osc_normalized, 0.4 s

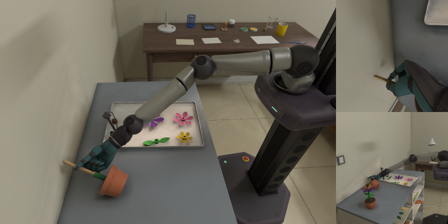R 879 132 888, 72 67 18, 35 -13 -93, 0, tips 17 37 124, 20 54 126, 6 44 63, -10 41 57, -22 41 51. Base. Camera 672 592 1533, -15 -72 -68, -98 19 2

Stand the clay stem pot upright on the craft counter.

[-0.164, -0.041, 0.136, -0.147, -0.223, -0.198, 1.00, 0.000, 0.000, 0.000, 0.000, 0.000, 0.000, 0.000, 0.000, 0.000, -0.005, 0.016, -0.009, 0.000, 0.000, 0.000, 0.000, 0.000, 0.000]
